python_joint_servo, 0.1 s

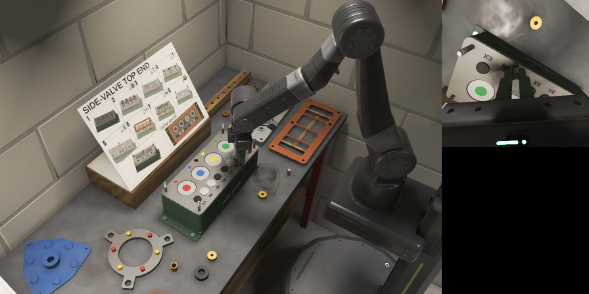R joints -33 32 99 0 49 -3, 452 177 140, 0 0 -100, -59 80 0, 11. Torso joints 463. Base. Camera -27 996 1149, 39 -58 -71, -82 -57 0
arm.servo_j([-0.576, 0.553, 1.727, -0.003, 0.861, -0.058])
arm.gripper.move(0.011)
torso.move(0.463)
base.move(0.000, 0.000, 0.000)

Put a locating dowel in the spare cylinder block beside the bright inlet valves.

arm.servo_j([-0.576, 0.569, 1.734, -0.003, 0.837, -0.057])
arm.gripper.move(0.000)
